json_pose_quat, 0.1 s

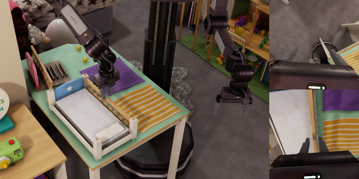R 313 -260 865, 0 -1 -100, -64 77 -1, 31. L 450 264 909, 0 -1 -100, 0 -100 1, 110. Base. Camera 1531 -169 1964, -75 2 -66, 0 100 4
{"right": {"position": [0.313, -0.260, 0.865], "rotation": [0.001, -0.339, 0.941, -0.003], "gripper": 0.031}, "left": {"position": [0.450, 0.264, 0.909], "rotation": [0.005, 1.000, -0.001, -0.001], "gripper": 0.110}, "base": [0.000, 0.000, 0.000]}

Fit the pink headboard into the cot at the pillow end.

{"right": {"position": [0.300, -0.279, 0.897], "rotation": [0.000, -0.333, 0.943, -0.003]}}
